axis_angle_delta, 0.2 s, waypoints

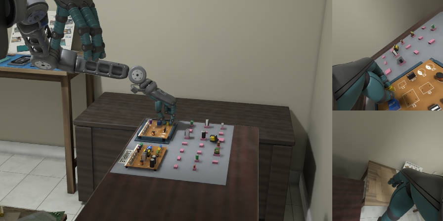R 632 -71 506, 0 0 -100, 100 0 0, 96, tips 15 -12 123, 21 106 124, 4 106 125, -13 107 122. L 236 720 30, 9 7 -99, -87 -47 -12, 3, tips 16 -34 125, 16 -60 126, 7 -45 63, -10 -43 56. Base. Camera 1262 -611 682, -58 74 -34, 78 62 2

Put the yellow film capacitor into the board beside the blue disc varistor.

right position: 0.0 0.0 0.0; thumb: 0.0 0.0 0.0
left position: 0.0 0.0 0.0; rotation: 0.12 -0.99 0.00 0.5; gripper: 0.5; thumb: -0.1 0.2 -0.1; index: -0.1 -0.1 0.0; middle: 0.0 0.1 0.7; ring: 0.0 0.3 0.7
base: 0.0 0.1 0.0
